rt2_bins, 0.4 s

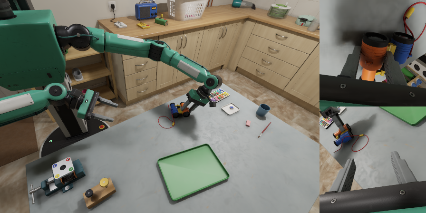R 455 305 162, 33 83 -44, 84 -47 -26, 60. L 454 689 36, -13 -48 -87, -22 -84 50, 39. Camera 934 281 637, -64 33 -69, 41 91 5

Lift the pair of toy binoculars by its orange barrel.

0 128 147 116 126 117 141 117 131 118 180 128 128 120 194
